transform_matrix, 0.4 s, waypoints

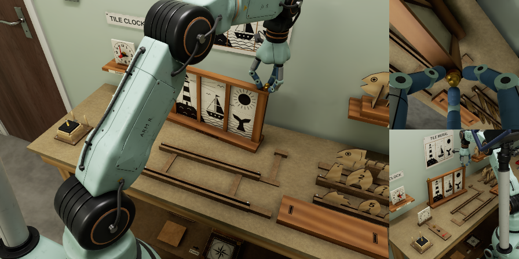R 532 -208 263, 0 1 -100, 27 -96 -1, 26, tips 0 -21 146, 18 11 146, -18 10 146. Base. Camera -248 -314 754, 68 31 -66, 40 -91 -1
matrix: 0.964 0.267 0.003 0.532 0.267 -0.964 0.007 -0.208 0.005 -0.006 -1.000 0.263; gripper: 0.026; thumb: 0.000 -0.021 0.146; index: 0.018 0.011 0.146; middle: -0.018 0.010 0.146
base: 0.000 0.000 0.000

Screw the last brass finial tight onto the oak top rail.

matrix: 0.964 0.267 0.003 0.532 0.267 -0.964 0.007 -0.208 0.005 -0.006 -1.000 0.260; gripper: 0.027; thumb: 0.000 -0.021 0.147; middle: -0.019 0.011 0.146
